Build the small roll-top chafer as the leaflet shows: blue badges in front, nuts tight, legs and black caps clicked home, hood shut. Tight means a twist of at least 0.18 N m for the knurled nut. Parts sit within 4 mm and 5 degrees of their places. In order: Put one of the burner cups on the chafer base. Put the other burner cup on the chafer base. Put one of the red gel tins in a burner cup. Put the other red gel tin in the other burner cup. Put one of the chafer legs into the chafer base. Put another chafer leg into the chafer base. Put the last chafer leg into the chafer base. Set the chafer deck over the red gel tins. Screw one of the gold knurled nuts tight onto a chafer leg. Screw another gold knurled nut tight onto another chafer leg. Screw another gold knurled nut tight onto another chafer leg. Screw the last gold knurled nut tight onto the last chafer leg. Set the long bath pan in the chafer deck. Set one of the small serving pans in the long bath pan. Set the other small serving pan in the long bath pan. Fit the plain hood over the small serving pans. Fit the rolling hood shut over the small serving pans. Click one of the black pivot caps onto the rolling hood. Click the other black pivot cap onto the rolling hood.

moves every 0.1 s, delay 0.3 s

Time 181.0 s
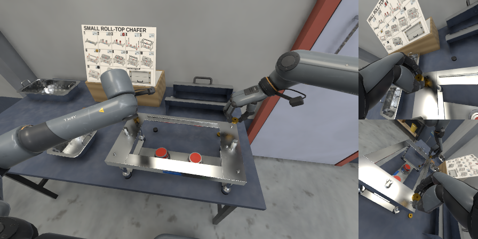C546 R558596339500600500401500515018t517531623i525566625m506563624r486543556e622529261 L457600354500600500536500407017t517469623i525435624m506435624r486457556e393573279

L499498500
L498498500
hold
L500501499
hold
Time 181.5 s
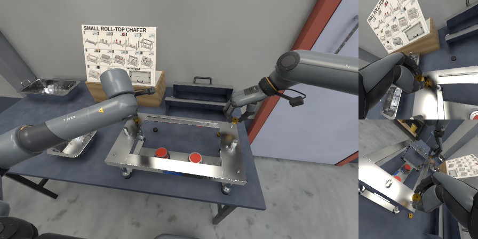C546 R558596339500600500401500515018t517531623i525566625m506563624r486543556e622529261 L457600354500600500536500407017t516469623i525435624m506435624r486457556e393573279

L500502500
L500502500
Rt502510497i500493498 L500502500
hold
hold
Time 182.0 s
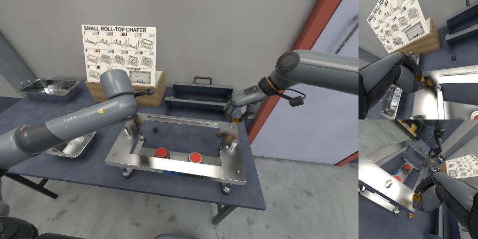C546 R558596339500600501401500515018t517531623i525566625m506563624r486543556e622529261 L457600354500600500536500407017t516469623i525435624m506435624r486457556e393573279

L499501500
L498500500
hold
L499499501
L498499501
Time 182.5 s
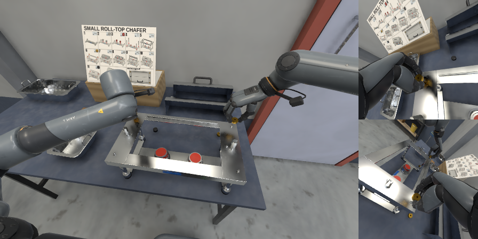C546 R558596339500600501401500515017t517531623i525567625m506563624r486543556e622529261 L456600354500600500536500407017t516469623i525435624m506435624r486457556e392573279

L499500500
L500501500t502488497
L501501500
L501502500
hold
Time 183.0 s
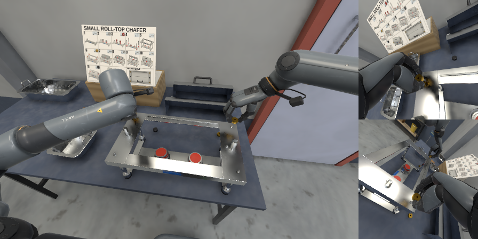C546 R558596339500600501401500515017t517531623i525567625m506563624r486543556e622529261 L456600354500600500536500407017t516469623i525435624m506435624r486457556e392573278

L501502499
L501501500
L500500501
L500500501
L501499502
L501499502
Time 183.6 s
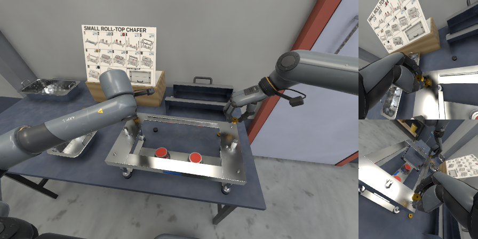C546 R558596339500600501401500515017t517531623i525567625m506563624r486543556e622529261 L456600354500600500536500407017t516469623i525435624m506435624r486457556e393573279

hold
L500500500
L500501500
L500502500
hold
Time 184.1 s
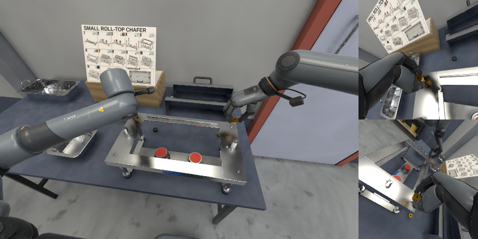C546 R558596339500600500401500515017t517531623i525567625m506563624r486543556e622529261 L456600355500600500536500407017t516469623i525435624m506435624r486457556e393573279

L499501500
L499502499
L500502499
hold
L500502500499500500500
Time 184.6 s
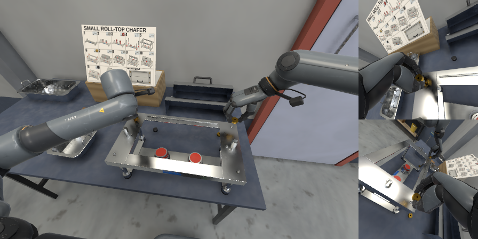C546 R558596339500600501401500515017t517531623i525567625m506563624r486543556e622529261 L456601355500600500536500407017t516469623i525435624m506435624r486457556e393573279

hold
L500501500
L500501500
L500501500
L500502499499500499500
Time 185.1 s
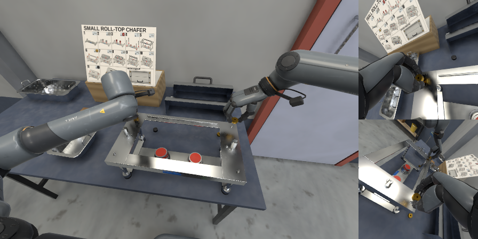C546 R558596339500600501401500515017t517531623i525567625m506563624r486543556e622529261 L456602355500600499536499407017t517469623i525435624m506435624r486457556e393574279

hold
L500503500
hold
L500503499
L499503499499500500500
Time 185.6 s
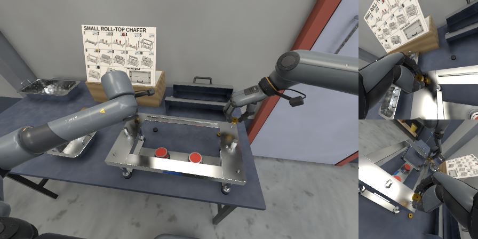C546 R558596339500600501401500515017t517531623i525567625m506563624r486543556e622529261 L456603355501600499536498407017t517469623i525435624m506435624r486457556e393574279

L499502499
hold
L500500500500500500500
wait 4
R500506502
R500512503
R500513503
R500511502
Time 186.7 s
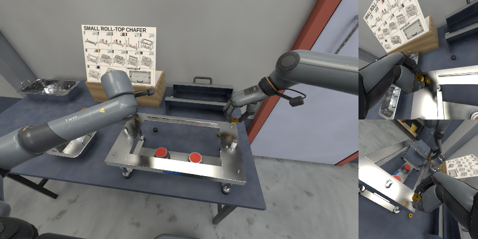C546 R558596339500600501401500515017t517531623i525567625m506563624r486543556e622529262 L456602355501600498536498407017t517469623i525435624m506435624r486457556e393574279

R499509501
R499506500
hold
Rt502511497i500491498
R501503500t502512497m500497500
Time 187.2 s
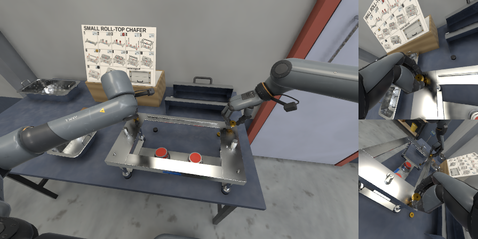C546 R558602340500600501401500515017t517531623i525566625m506563624r486543556e621531264 L456602355501600498536498407017t517469623i525435624m506435624r486457556e393574279

Rt502514496i499490497m500496499
hold
R500503500t502513496
R500502500
R501501499
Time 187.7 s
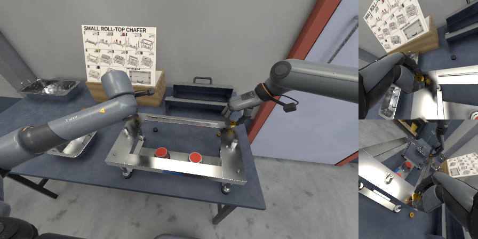C546 R558602340500600501401500515017t517532623i525567625m506563624r486543556e621531264 L456602355501600498536498407017t517469623i525435624m506435624r486457556e393574279

hold
R500500500
R499499500
Rt502511497i499491498m500498499
R499499500t502508498i500492498m500499500
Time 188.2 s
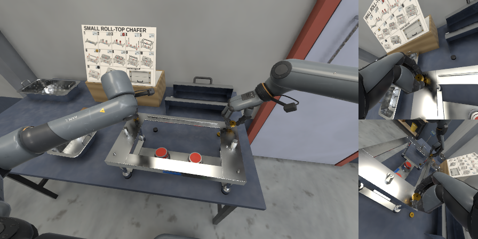C546 R558602340500600501401500515016t517532623i525567625m506563624r486543556e621531263 L456602355501600498536498407017t517469623i525435624m506435624r486457556e393574279

R499498501
R500499501
Rt501509498
R500502500
R500502500
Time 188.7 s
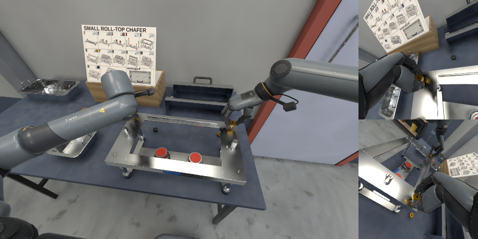C546 R558602340500600501401500515017t518531623i525567625m506563624r486543556e621531264 L456602355501600498536498407017t517469623i525435624m506435624r486457556e393574279

R500502500
Rt501511497i500491498m500498499
R501501500t502512496m500497498
R502500499t502514495i499490497m500496498
R503500500t502513496
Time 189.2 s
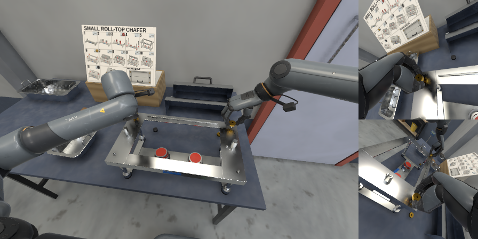C546 R558602341500600501401500515017t517531623i525567625m506563624r486543556e621531264 L456602355501600498536498407017t517469623i525435624m506435624r486457556e393574279

R501499500t501508498i500491498m500499500
R500498499
R499499498
hold
R500502500
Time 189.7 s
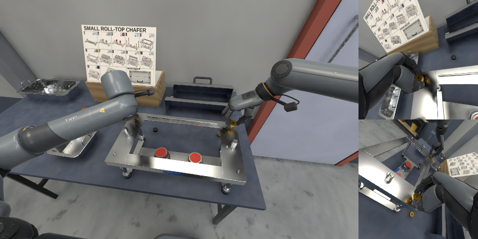C546 R558602340500600500401500515017t517531623i525567625m506563624r486543556e621531263 L456602355501600498536498407017t517469623i525435624m506435624r486457556e393574279

hold
R500502500
Rt502510497m500497499
R500501500m500498499
R499500500t502511497i500491498m500497499
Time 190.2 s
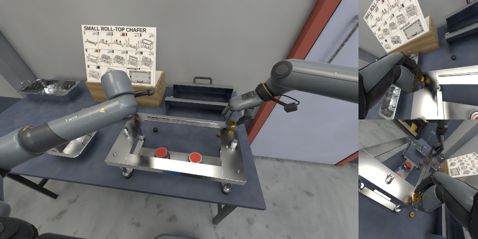C546 R558602340500600501401500515017t517531623i525567625m506563624r486543556e622532263 L456602355501600498536498407017t517469623i525435624m506435624r486457556e393574279

Rt502513496i499490497
R499499499t502511497i500491497
R498498499t502509498i500492498m500499500
R498500500
R499501501
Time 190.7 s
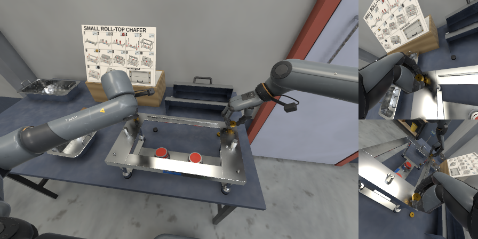C546 R558602340500600500401500515017t517531623i525566625m506563624r486543556e622531263 L456602355501600498536498407017t517469623i525435624m506435624r486457556e393574279

R500502501
R500502500
R501502500m500498499
R502501500t501511497i500490498m500497499
R500500500t502512496i499490497
